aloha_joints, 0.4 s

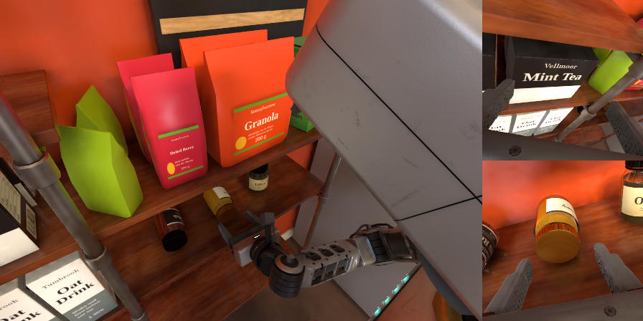R joints 26 14 -72 115 -41 -91 -109, 439 -16 42, 95 -8 -31, -8 -100 0, 73. L joints -3 71 63 109 -73 90 0, 358 428 377, 79 -43 -44, -40 -90 17, 110. Torso joints 312. Camera 122 203 566, 63 -46 -63, -57 -82 2
[-0.052, 1.247, 1.100, 1.906, -1.269, 1.566, -0.006, 1.00, 0.459, 0.236, -1.259, 2.005, -0.708, -1.589, -1.898, 0.67, 0.312]

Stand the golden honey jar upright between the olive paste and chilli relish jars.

[-0.051, 1.246, 1.100, 1.906, -1.269, 1.566, -0.005, 1.00, 0.493, 0.229, -1.226, 1.927, -0.666, -1.525, -1.881, 0.63, 0.312]
